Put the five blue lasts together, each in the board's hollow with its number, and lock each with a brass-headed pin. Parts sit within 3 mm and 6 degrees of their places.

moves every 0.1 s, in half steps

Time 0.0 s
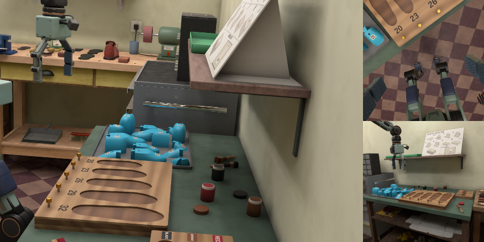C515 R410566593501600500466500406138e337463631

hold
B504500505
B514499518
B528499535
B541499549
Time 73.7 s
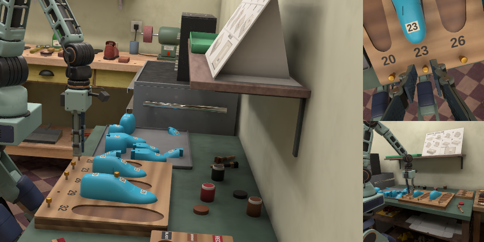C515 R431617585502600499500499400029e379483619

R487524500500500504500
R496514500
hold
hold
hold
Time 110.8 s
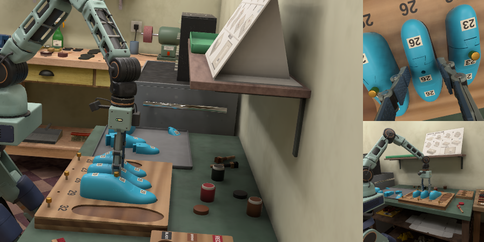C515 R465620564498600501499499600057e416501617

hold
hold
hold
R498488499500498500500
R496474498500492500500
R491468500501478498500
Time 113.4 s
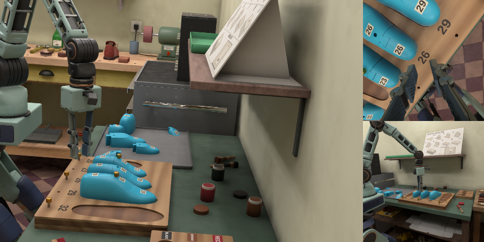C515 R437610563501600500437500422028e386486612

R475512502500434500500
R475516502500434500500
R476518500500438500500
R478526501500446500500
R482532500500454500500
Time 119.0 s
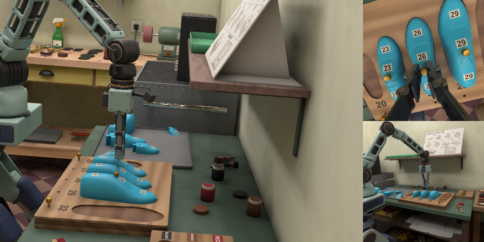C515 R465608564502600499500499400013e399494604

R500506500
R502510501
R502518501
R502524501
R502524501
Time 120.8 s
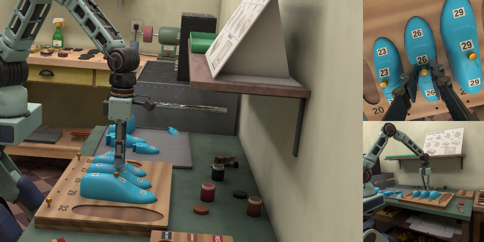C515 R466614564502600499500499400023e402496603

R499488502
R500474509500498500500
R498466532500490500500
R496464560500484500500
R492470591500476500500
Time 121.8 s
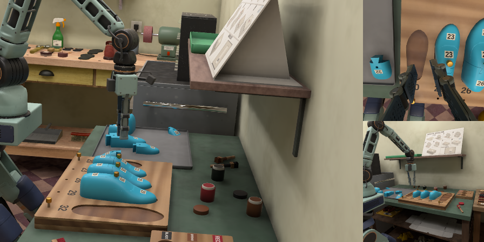C515 R462604603502600499537498407034e390486620

R491506622502466501540
R491508624502466501529
R489508623502466501500
R490510619502466501500
R490510619502466501500
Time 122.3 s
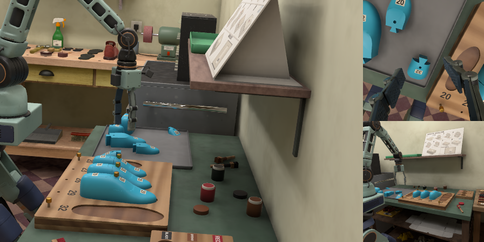C515 R459606637502600499565498424076e388485628

R491510622502466501500
R491508622502468501500
R491508624502466501500
R490510621502466501500
R491510622503466499500
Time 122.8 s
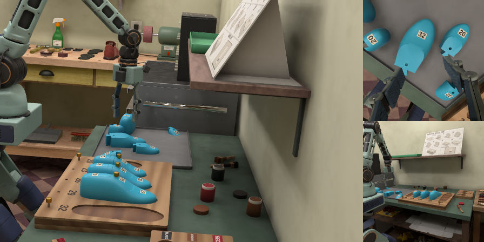C515 R457609671501600500586499449076e395487635

R491510622503466499500
R490512621502466501500
R490514621502466501500
R490514619501468498500
R491514608501470498500
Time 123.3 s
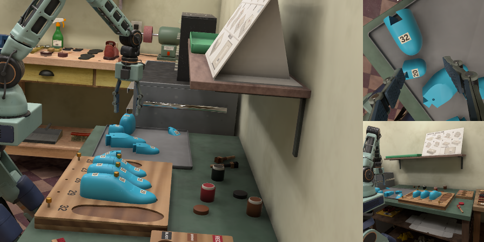C515 R454612705501600500598499479076e406494648

R492514591502474501500
R495514562502482501500
R498512537503490499500
R499506515
R500502504
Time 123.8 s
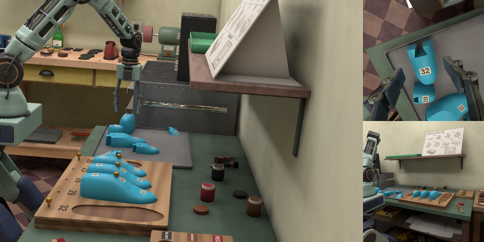C515 R452616720501600501600500493076e412500656

hold
R500500500500500500500
hold
R500502500
R501512498
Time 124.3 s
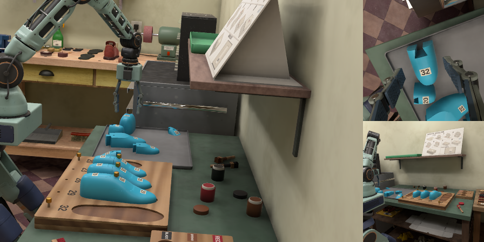C515 R452616720501600501600499493076e412500656

R501528498e515512501
R500548500
R500560500
R500556500
R500546500
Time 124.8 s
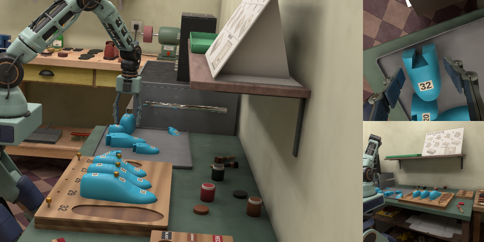C515 R452629720500600501600500493076e417505658

R500530500
R502516501500500500460
R500508500500500500460
R500504500500500500460
R500502500500500500460
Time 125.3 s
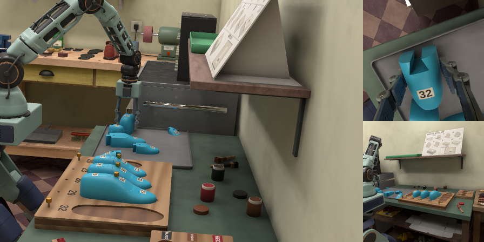C515 R453633720500600501600500493059e419508660

R500500500500500500490
R500500500500500500490
R500500500500500500490
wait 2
R500488500
R501470498
R501444487500504500500
R500424471500506500500
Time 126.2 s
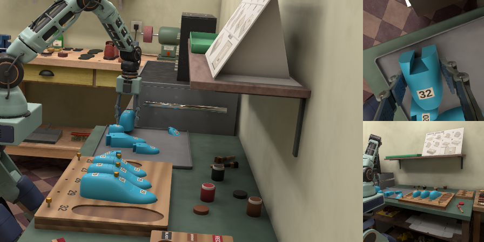C515 R453627719500600501600500492059e416504658

R500418443500512500500
R501424419500518500500
R503438400499522502500
R501452390499524502500
R502464382497524501500
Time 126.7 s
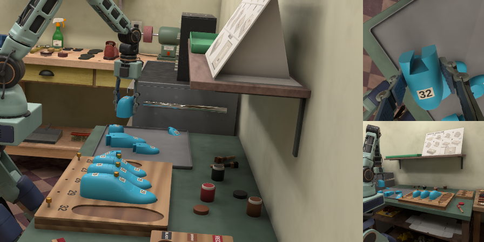C515 R453609696501600501597500476059e401491642

R503472380497526501500
R503478380499526502500
R501484379499526502500
R501488379498526499500
R502490377498526499500
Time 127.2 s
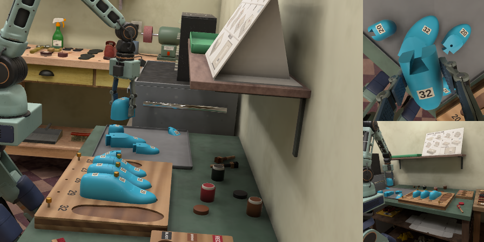C515 R454603663501600501588500453059e387484633

R501492379497526501500
R504494378497526501500
R502494377497526501500
R502492377498526499500
R503492380500526500500
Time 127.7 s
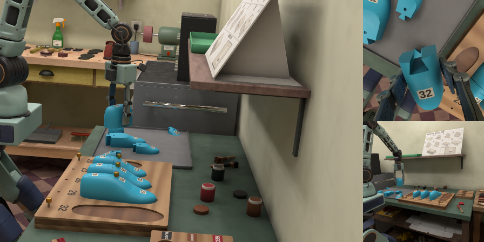C515 R455602629501600501574500432059e381483628

R503494380499526502500
R501494379497526501500
R502494377498526499500
R502494377498526499500
R503494380498526499500
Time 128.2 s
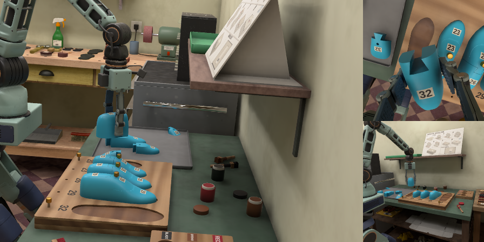C515 R456600595501600501555500416059e384484620

R503494380497528501500
R502494377497526501500
R503498376498526499500e526522446
R503500380498526499500
R503504380498526499500
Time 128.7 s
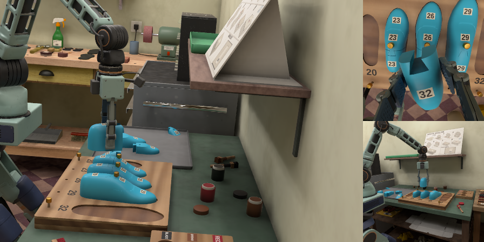C515 R456600562501600500532500405059e392490606

R503510380498526499500
R502520382498526499500
R502528384498526499500
R504542393498524499500
R503556404498520499500
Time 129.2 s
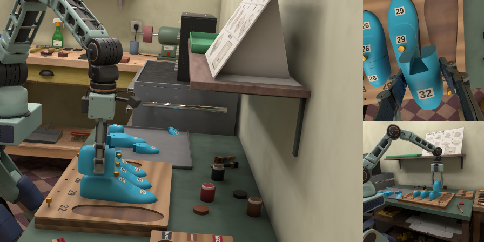C515 R457606530500600501508501400059e401503588

R502568430498514499500
R502570454498510499500
R503554479
R503534495
R502514501498500499500
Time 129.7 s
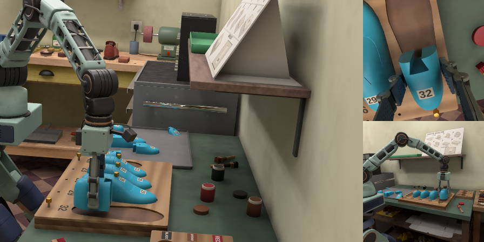C515 R457622518501600500500500400059e406514579

hold
hold
hold
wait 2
R499508502
R501516503
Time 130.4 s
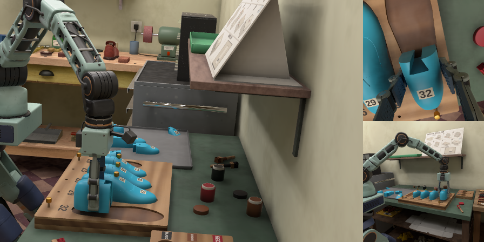C515 R458623518501600500500500400059e406514579

R501516503
R500508500
R494504499
R491504500
R494502499
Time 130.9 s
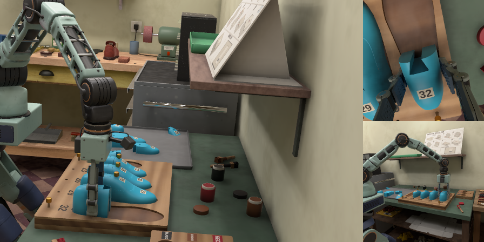C515 R457627518501600500500500400059e406515578

R497504501500500500510
R500502500500500500507
R500502500
hold
hold
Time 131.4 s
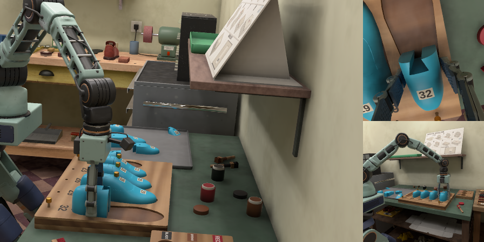C515 R456627518501600500500500400066e406515578

hold
R499486502
R499468502
R499442506
R499420515
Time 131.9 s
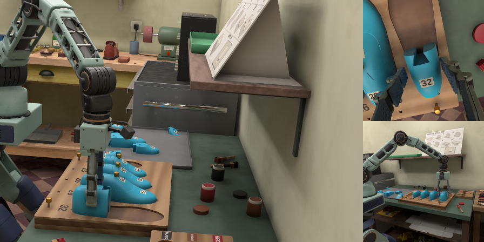C515 R456618519501600500500500400066e405512580

R497406534500498500500
R496410556500496500500
R496428580502496501500
R494450597501494503500
R494474612501494503500
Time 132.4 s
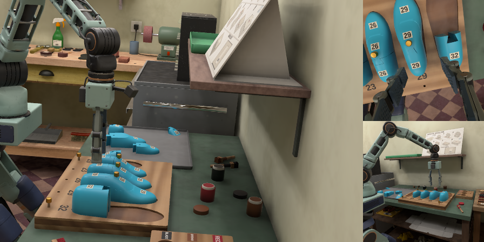C515 R455599539501600499504499400066e397497595

R492494620502494501516
R491510622502492501500
R491518622502492501500
R493522623502494501500
R491522622502494501500
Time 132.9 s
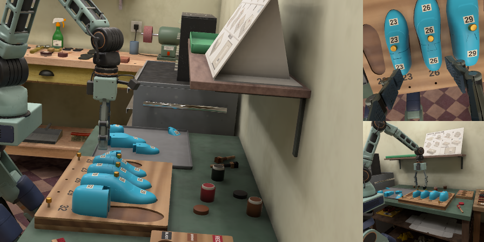C515 R453602573501600499510499401082e389487612

R491522622502492501500
R491522622502492501500
R492522620502494501500
R493522623502494501500
R494522621502494501500
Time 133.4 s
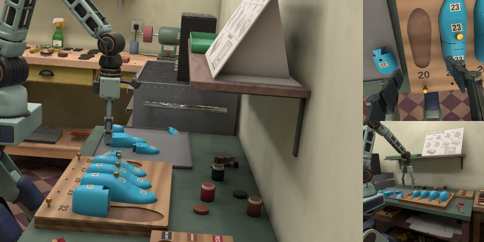C515 R451609607501600499517499401082e384484623

R492522620502494501500
R492522620502492501500
R492524620503492499500
R491526622503494499500
R491524622502494501500
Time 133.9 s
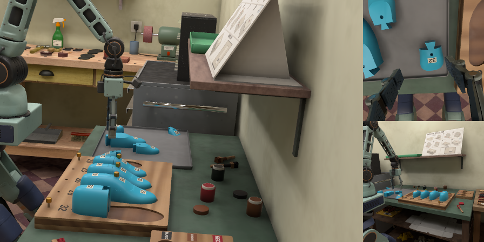C515 R448615640501600500523499403082e385484630

R494524621500492500500
R492526620502492501500
R493526609503494499500
R496526593503496499500
R497522563
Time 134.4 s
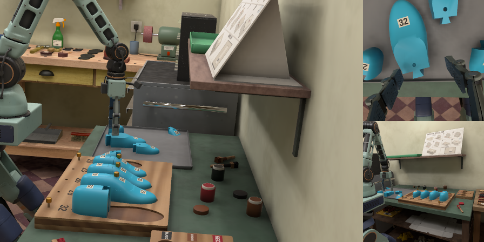C515 R446622670500600500528500404082e394487639

R499516535502498501500
R500508513
hold
R500500500
hold
hold
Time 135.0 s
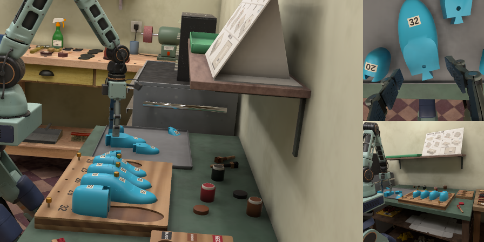C515 R446624673500600500529500404082e397488641

R500512500
R500524500
R501534498501500498500e527512499
R501536498
R500528500
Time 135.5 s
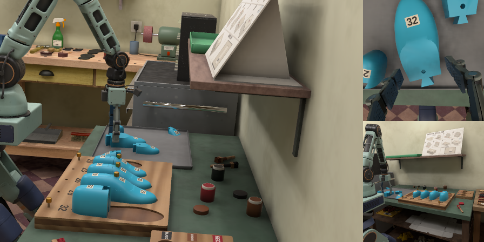C515 R446630672501600501529501404082e402491641

R499516502500500500460
R500508500500500500460
R501504498500500500460
R500502500500500500460
R500500500500500500460
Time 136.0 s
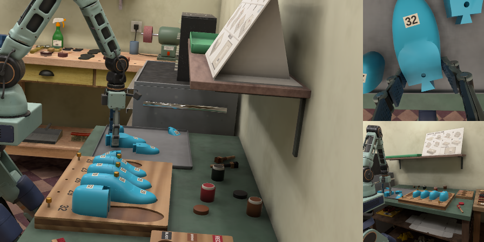C515 R446633672501600501529501404066e404492642

R500500500500500500490
R500500500500500500490
R500500500500500500490
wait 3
R500488500
R499472497
R503450484
R507434466500502500500
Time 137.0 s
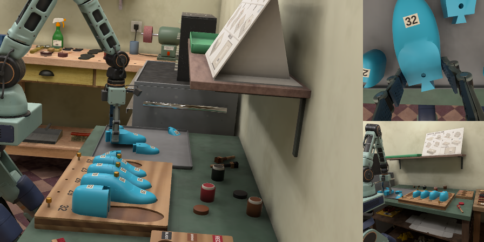C515 R446627671501600501529500404066e400489640

R510432436501504503500
R515438412501504503500
R515452397502506501500
R516462390502506501500
R516470386502506501500
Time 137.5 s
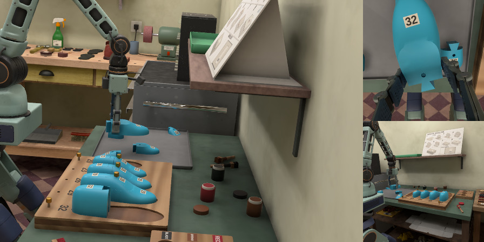C515 R450612647499600503525503403066e387484631

R518476387502506501500
R518482382500508500500
R518486382500508500500
R518488382502506501500
R518488382502506501500
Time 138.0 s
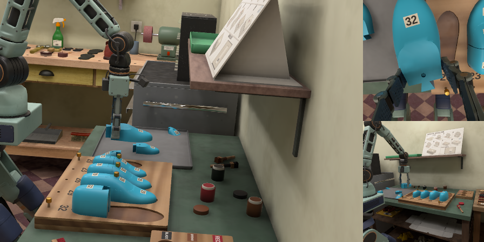C515 R455608615497600505519506402066e388485622

R518490382503506499500
R517490384501506498500
R517490384501506498500
R518492382501508498500
R518492382502508496500
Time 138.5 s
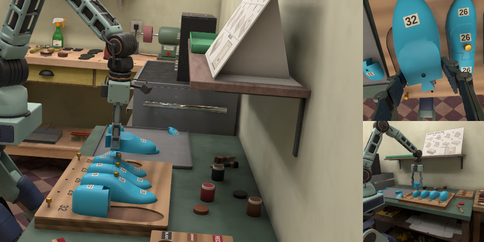C515 R460605582497600508512508401066e395490610

R517492384504506497500
R517492384503506499500
R518494382501508498500
R518494382501508498500
R515494383502506496500
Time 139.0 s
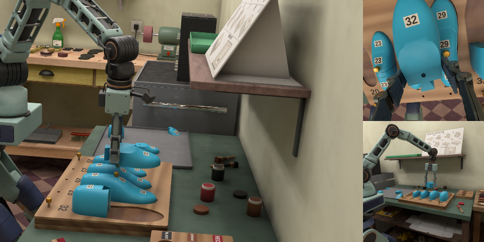C515 R464604550498599512506512401066e403501593

R518498382502506496500
R517502384502506496500
R515506401499506497500
R511508419499506497500
R509510447
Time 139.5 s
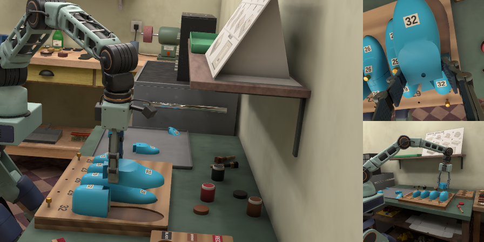C515 R468605522500599514501514401066e410520576

R506512469
R503506488
R502500496
hold
hold
hold
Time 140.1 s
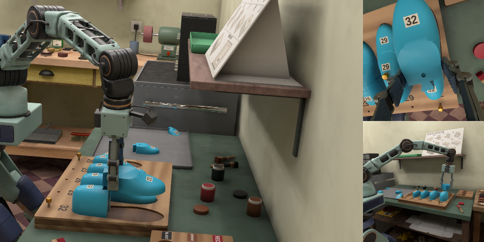C515 R469607518501599514500514401066e411524573

R500504500502502496500
R499512502
R499512502
R502506501499500497500
R501502498
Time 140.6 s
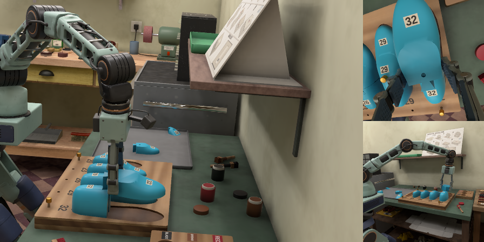C515 R469610518503599514500514401066e410524573

R500498496
R499500497496500498500
R499502502491500500500
R500502504487500500500
R500502504485500499500
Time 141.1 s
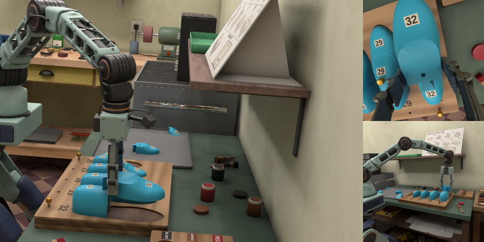C515 R469611518502600507500507400066e410521576

R500502504486500498500
R500500504489500499500
hold
R499498502
hold
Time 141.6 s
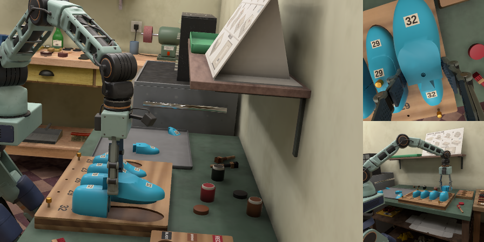C515 R469611519502600500500500400066e410516580

hold
R500516500500500496500
R498534499500500491500
R497540501
R499536502
